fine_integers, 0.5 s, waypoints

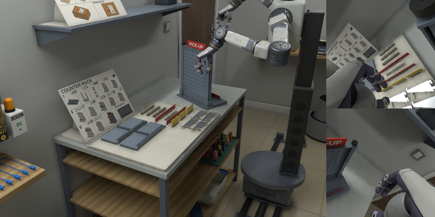R 418 34 463, 0 0 -100, 100 -7 0, 32, tips 15 23 124, 23 71 125, 6 70 125, -10 40 66, -21 39 60. L 418 464 280, -10 20 -97, -100 -4 9, 16, tips 15 -31 124, 24 -62 126, 6 -62 125, -10 -40 66, -21 -39 60. Base. Camera -25 2093 791, 36 -84 -40, -92 -39 -2
41758,3378,46270,22977,21416,-32,3202,1487,2347,12411,2350,7058,12509,588,7039,12514,-966,4020,6565,-2132,3929,5979,41755,46404,27953,-21847,21224,3273,1607,1475,-3128,12419,2390,-6228,12561,610,-6242,12523,-977,-3999,6584,-2148,-3902,5956,0,0,0

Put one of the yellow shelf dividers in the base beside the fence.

41739,3311,46293,22977,21412,-30,3226,1477,2361,12412,2352,7049,12510,570,7026,12516,-968,4022,6566,-2111,3930,5993,41726,46332,27995,-21856,21176,3247,1608,1490,-3125,12416,2388,-6233,12560,608,-6248,12520,-980,-4013,6540,-2124,-3899,5918,1220,9900,-967
